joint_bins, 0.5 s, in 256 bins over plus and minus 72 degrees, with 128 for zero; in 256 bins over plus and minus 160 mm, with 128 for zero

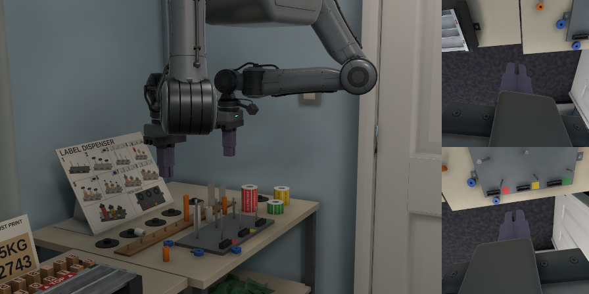R joints -37 10 -13 131 0 -93 14, 210 -196 1053, 0 0 -100, 3 -100 0, 4. L joints -19 24 -45 127 18 -97 16, 210 109 1055, 0 0 -100, -27 -96 -1, 4. Torso joints 717. Base. Camera -573 1116 1347, 52 -84 -18, -85 -52 -2

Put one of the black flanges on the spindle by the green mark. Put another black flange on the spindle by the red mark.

129 128 127 127 128 128 129 19 127 128 129 129 128 128 127 19 128 112 46 128
